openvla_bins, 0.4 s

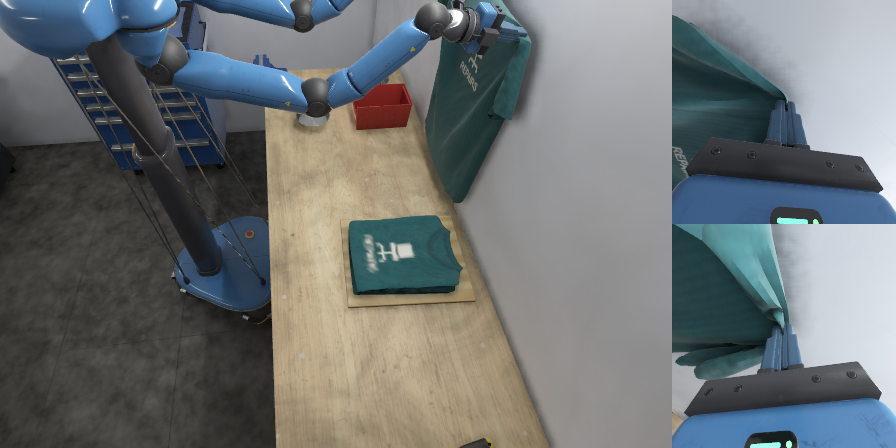R 428 -443 883, 97 1 24, 20 -59 -78, 3. L 372 -783 1125, 97 2 24, 20 -59 -78, 2. Base. Camera 1991, 3 -58 -81

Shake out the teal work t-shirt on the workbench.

128 128 128 128 128 128 7 128 128 128 128 128 128 0 128 128 128
